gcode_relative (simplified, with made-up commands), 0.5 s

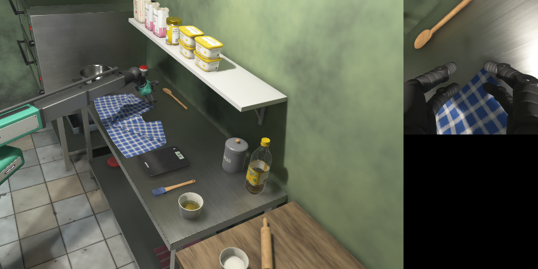R 422 993 68, 22 54 -81, 39 -81 -44, 38, tips 18 -27 147, 18 27 147, -18 27 147, -18 -27 147. Camera 1059 -688 1039, -15 81 -56, 97 24 9

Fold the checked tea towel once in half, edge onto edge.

G91 G1 X1.9 Y0.8 Z-11.3 A-4.3 B1.6 C0.1 S37.7
